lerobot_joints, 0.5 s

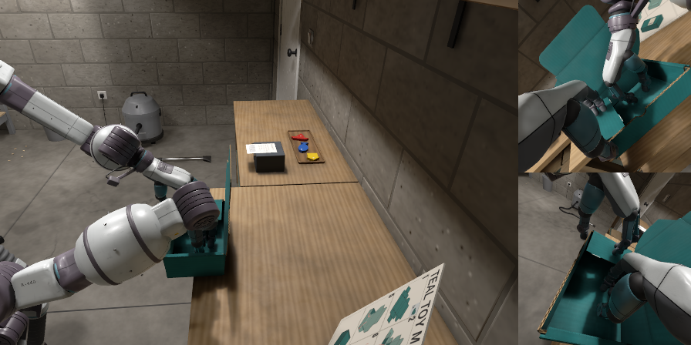R joints 58 23 -20 81 65 -93 -56, 755 -179 884, -3 -2 -100, 19 98 -3, 26, tips 21 35 153, 30 81 155, 6 81 155. L joints 60 16 -54 109 3 -93 44, 700 -63 937, 19 13 -97, -97 16 -17, 75, tips 22 -9 154, 31 -105 155, 5 -105 153. Torso joints 501. Base. Camera 835 -928 1568, 8 85 -51, 100 -9 1
{"right_j1.pos": 58.0, "right_j2.pos": 23.4, "right_j3.pos": -20.4, "right_j4.pos": 81.4, "right_j5.pos": 64.6, "right_j6.pos": -93.3, "right_j7.pos": -55.6, "right_grip.pos": 22, "right_thumb_x.pos": 21.4, "right_thumb_y.pos": 34.7, "right_thumb_z.pos": 153.2, "right_index_x.pos": 29.8, "right_index_y.pos": 80.8, "right_index_z.pos": 154.6, "right_middle_x.pos": 5.7, "right_middle_y.pos": 81.1, "right_middle_z.pos": 154.5, "left_j1.pos": 60.4, "left_j2.pos": 15.8, "left_j3.pos": -54.3, "left_j4.pos": 109.2, "left_j5.pos": 3.3, "left_j6.pos": -92.7, "left_j7.pos": 44.2, "left_grip.pos": 63, "left_thumb_x.pos": 22.0, "left_thumb_y.pos": -9.1, "left_thumb_z.pos": 153.8, "left_index_x.pos": 30.6, "left_index_y.pos": -105.3, "left_index_z.pos": 155.1, "left_middle_x.pos": 5.5, "left_middle_y.pos": -104.6, "left_middle_z.pos": 153.2, "t1.pos": 500.8, "forward.pos": 0.0, "left.pos": 0.0, "turn_left.pos": 0.0}

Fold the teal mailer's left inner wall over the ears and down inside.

{"right_j1.pos": 58.0, "right_j2.pos": 23.1, "right_j3.pos": -21.0, "right_j4.pos": 80.6, "right_j5.pos": 64.1, "right_j6.pos": -93.3, "right_j7.pos": -55.8, "right_grip.pos": 28, "right_thumb_x.pos": 21.5, "right_thumb_y.pos": 34.5, "right_thumb_z.pos": 153.3, "right_index_x.pos": 30.6, "right_index_y.pos": 88.5, "right_index_z.pos": 156.5, "right_middle_x.pos": 5.0, "right_middle_y.pos": 88.7, "right_middle_z.pos": 158.0, "left_j1.pos": 67.1, "left_j2.pos": 7.9, "left_j3.pos": -57.5, "left_j4.pos": 95.9, "left_j5.pos": 5.0, "left_j6.pos": -109.5, "left_j7.pos": 39.1, "left_grip.pos": 60, "left_thumb_x.pos": 21.5, "left_thumb_y.pos": -14.2, "left_thumb_z.pos": 152.7, "left_index_x.pos": 29.6, "left_index_y.pos": -105.3, "left_index_z.pos": 155.1, "left_middle_x.pos": 5.5, "left_middle_y.pos": -106.6, "left_middle_z.pos": 155.2, "t1.pos": 499.5, "forward.pos": -0.1, "left.pos": 0.0, "turn_left.pos": 0.0}
